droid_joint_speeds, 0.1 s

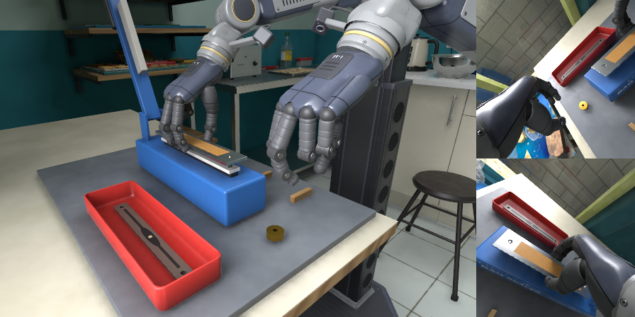R joints -81 75 104 92 -60 -42 -22, 503 0 112, 0 0 -100, 100 -1 0, 37, tips 15 20 124, 24 72 125, 6 73 125, -10 43 56, -22 42 51. L joints 68 38 -76 107 34 -75 10, 491 236 133, 1 0 -100, -98 20 -1, 34, tips 14 -23 124, 23 -71 126, 7 -71 125, -10 -40 66, -21 -39 59. Torso joints 714. Base. Camera 773 451 286, -59 -72 -38, -77 64 -1

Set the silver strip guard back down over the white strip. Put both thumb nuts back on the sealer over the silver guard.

[0.01, -0.06, 0.03, -0.04, 0.05, 0.04, 0.01, 0.77, 0.000, 0.000, 0.000, 0.000, 0.000, 0.000, 0.000, 0.000, 0.000, 0.000, 0.000, 0.000, 0.000, 0.000, 0.000, 0.00, 0.00, 0.00, 0.00, 0.00, 0.00, 0.00, 0.65, 0.000, 0.000, 0.000, 0.000, 0.000, 0.000, 0.000, 0.000, 0.000, 0.000, 0.000, 0.000, 0.000, 0.000, 0.000, 0.000, 0.000, 0.000, 0.00]
